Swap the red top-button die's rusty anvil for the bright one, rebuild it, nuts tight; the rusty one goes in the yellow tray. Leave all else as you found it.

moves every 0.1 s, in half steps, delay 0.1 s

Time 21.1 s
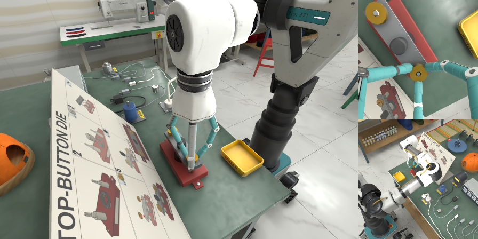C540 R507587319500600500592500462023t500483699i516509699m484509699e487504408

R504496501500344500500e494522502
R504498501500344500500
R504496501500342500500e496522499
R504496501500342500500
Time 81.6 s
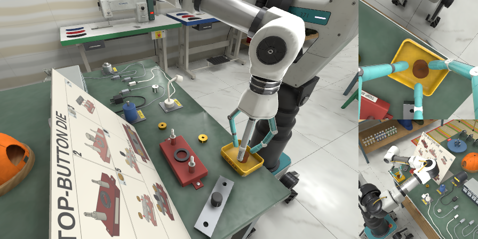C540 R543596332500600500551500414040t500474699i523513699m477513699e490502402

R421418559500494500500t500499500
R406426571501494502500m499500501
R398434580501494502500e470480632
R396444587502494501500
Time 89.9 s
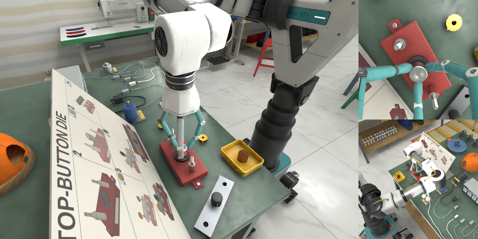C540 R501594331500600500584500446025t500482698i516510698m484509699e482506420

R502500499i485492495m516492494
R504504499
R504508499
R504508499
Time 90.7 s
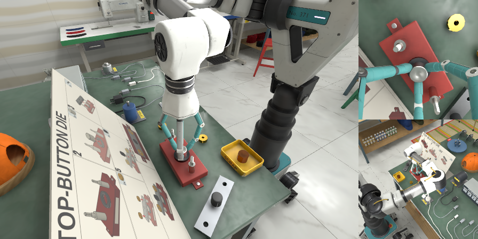C540 R500596331500600500584500446025t500482698i516510698m484510699e482507420

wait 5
R502498501
hold
hold
R502500501
R502504499t500507498i488494496m512494496
R502506499t500502500i496498499m504498499
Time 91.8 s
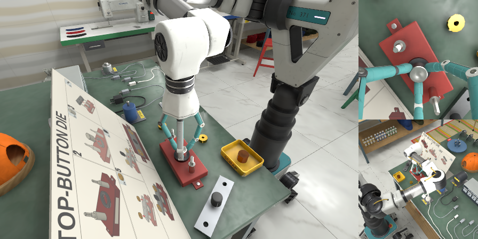C540 R501596331500600500584500446025t500482698i516510698m484510699e482507420

Rt500499500i501500500m499500500
R502502501t500499500i501500500m499500500
R502500501t500498500i502501500m499501500
Rt500498500i502501500m499501500
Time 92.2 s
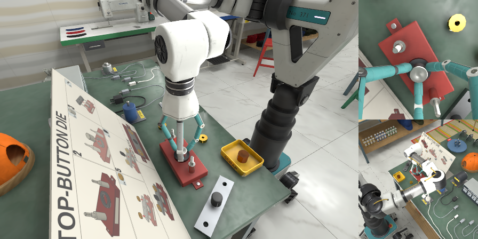C540 R500597331500600500584500446028t500480698i518511699m482511699e482508420

Rt500497500i502501500m498501500
hold
Rm498501500
R504488499t500494500i505503500m495503500
R503472497t500488501i510506501m490506500
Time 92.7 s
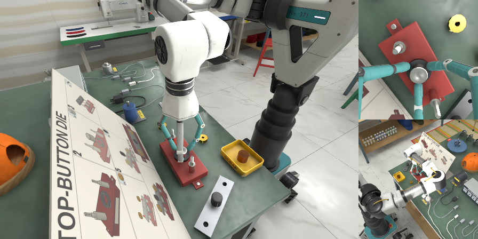C540 R500597332500600500584500446037t500476698i521512699m478513699e482508420

R508446491t500484501i514508501m487507500
R512422484e510462493
R525414465t500494500i506503500e519456472
R543420441m498501500e529456443
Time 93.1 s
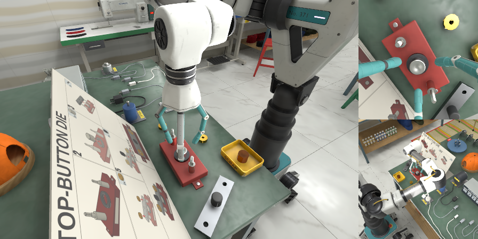C540 R502587329500600500584500446067t500460699i534520700m466520699e484502418

R561446417
R573478399500498500500
R575508394
R575528394e550524394
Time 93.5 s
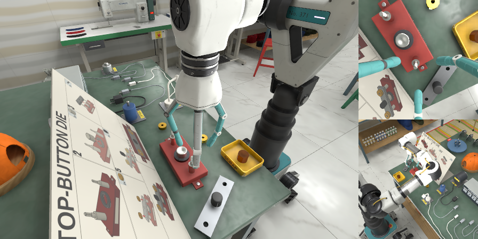C540 R512581314500600500584500446068t500459699i535520700m465520699e490500403

R568540405e550528402
R559546418e547528417
R545550439
R528550460
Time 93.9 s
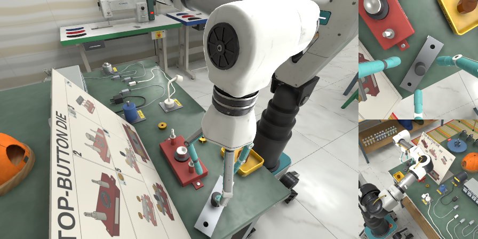C540 R521588299500600501584500446068t500459699i535520700m465520699e498504387

R517538478
R510522491
hold
hold
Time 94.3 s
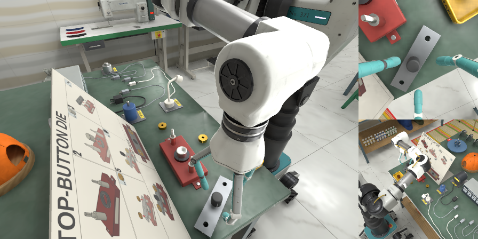C540 R523593297500600500584500446068t500459699i535520700m465520699e499507385

hold
R502512499
R502528499
R502544501
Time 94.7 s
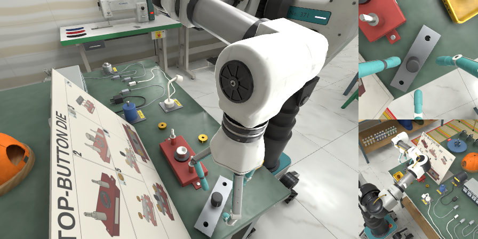C540 R523594297500600500584500446068t500459699i535520700m465520699e499507385

R502552499
R502548499
R502540499
R502524501
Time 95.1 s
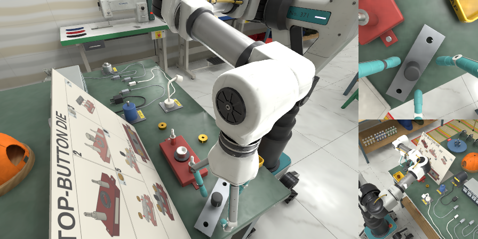C540 R523603297500600500584500446068t500459699i535520700m465520699e498512384

hold
R504502499
Rt500503500i497499500m502499500
Rt500508500i493496500m507496500
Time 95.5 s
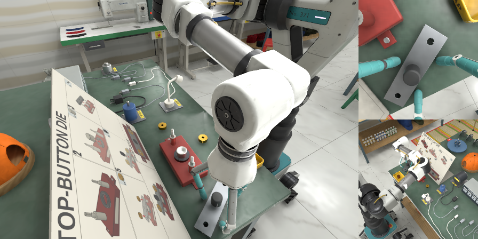C540 R523605297500600500584500446068t500459699i535520700m465520699e498514384

Rt500512500i489494500m510494500
Rt500512500i489494500m510494500
Rt500501500i495497500m504498500
Rt500517495i482488494m519488494
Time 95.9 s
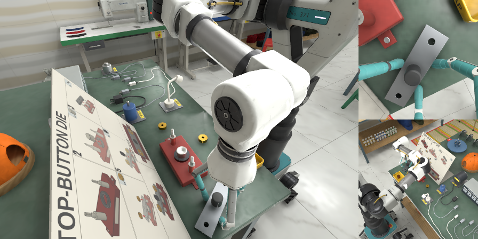C540 R523605297500600500584500446050t500467700i526516700m474516700e498514384

Rt500534488i462476483m538476483
Rt500549480i451469472m548469472
Rt500549479i465469478m534469478
Rt500549480i481468485m519468485
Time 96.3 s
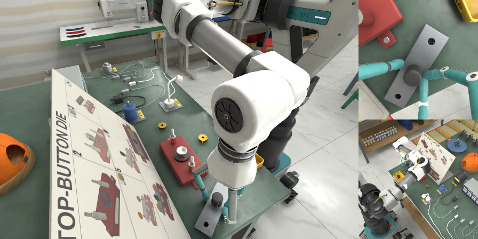C540 R523605297500600500584500446028t500468698i504514693m496514693e498514384

Rt500546482i482467486m518467486
Ri484466486m517466486
Rt500547481i485466486m515465486
Ri486465486m514465486
Ri487465487m512465487
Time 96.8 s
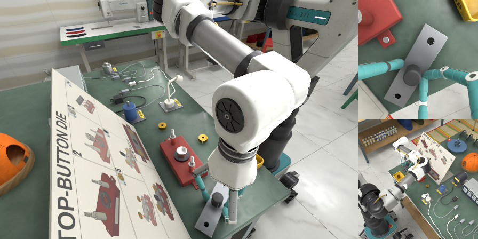C540 R523605296500600500584500446027t500466699i505513694m496513694e498514384

R501488502i489465487m511465487e502490499
R502472501500498500500i491465488m510464488
R501448502500486500500i492465488m508464488
R501422504500470500500
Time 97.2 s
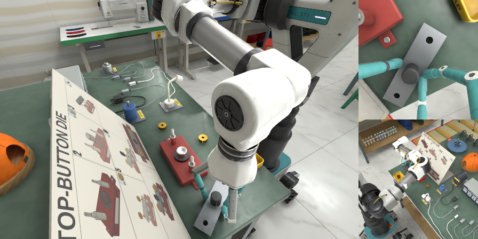C540 R523604297500600500585500447026t500465699i505511694m496511694e498513384

R494400514500454500500
R484386532501444502500e485450534
R468388555501440502500e471446558
R457404579501440502500e459456579
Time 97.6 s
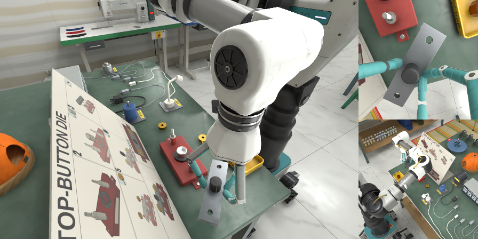C540 R521588299500600500595500470027t500465699i505511694m496511694e497507387

R443430598500440500500e446474601
R437458610502442499500e444492608
R437478610502442499500t500551480i492466489m507465489e447502611
R441492603502442501500e455510603
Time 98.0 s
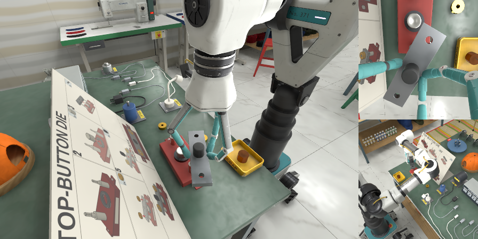C540 R512578316500600499600500504026t500465699i505511694m496511694e489501403

R450500586501440502500e464516590
R463508565501440502500e475520564
R478516544501452502500e483520542
R490526524502470501500e490520522
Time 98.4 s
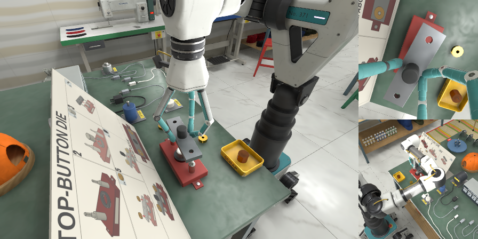C540 R504579330500600499593500537027t500465699i506511694m496511694e483503419

R498524509e494518508
Re498514499
hold
R504496499
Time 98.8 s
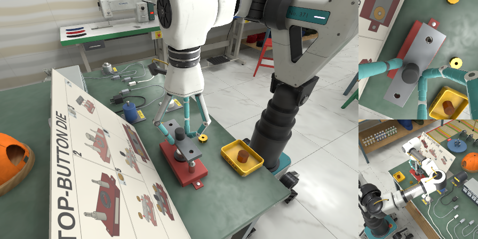C540 R503583332500600500589500545027t500465699i506511694m496511694e482506421

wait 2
R504496501498502501500
R507498502498504501500
Rt500551479m506465489
R504500501
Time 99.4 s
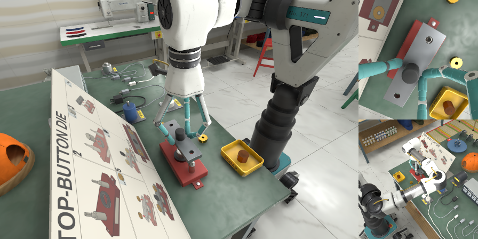C540 R503583332500600500590500544027t500465699i506511694m496511694e482506422

R504504499
R504508499
R504514499
R504518499e499506498
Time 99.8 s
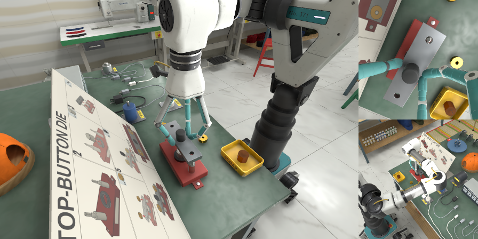C540 R503585332500600500590500544027t500465699i505511694m496511694e482508422

R502522501
R502522501
R502518499
R502516499
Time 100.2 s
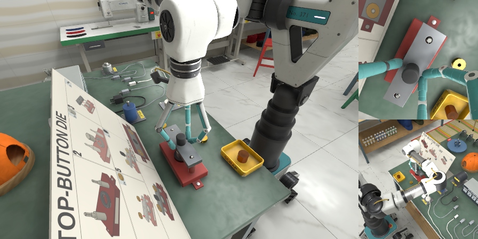C540 R503589332500600500590500544027t500465699i505511694m496511694e481509421

R502510499
R502508499
hold
hold
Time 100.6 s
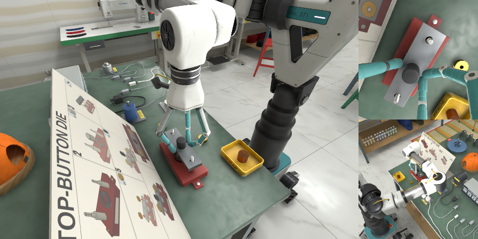C540 R503592332500600500590500544027t500465699i506511695m496511694e481510421

hold
R502500499t500527492i494484495m504483495
R502498499t500501500i500500501m500500501
Rt500499500i501500500m499500500
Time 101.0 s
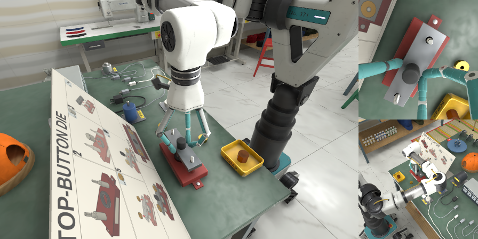C540 R503592332500600499590500544028t500464698i506512695m495512695e481511421

Rt500498501i501500500m499500500
Rt500498500i502500499m498500499
Rt500498500i503500500m497500500
Rt500492500i517505502m482505502
Rt500492501i528509504m471510504
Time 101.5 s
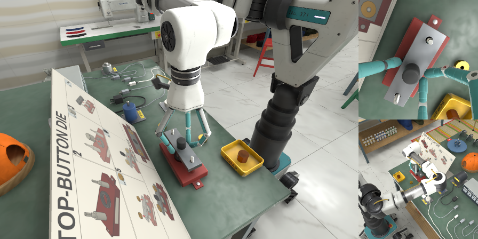C540 R503592332500600499590500544035t500460699i509513695m493514695e481511421

Rt500495501i525507504m473508504
Rt500501500i511503502m488503502
Rt500503500m498499501
Rt500504500
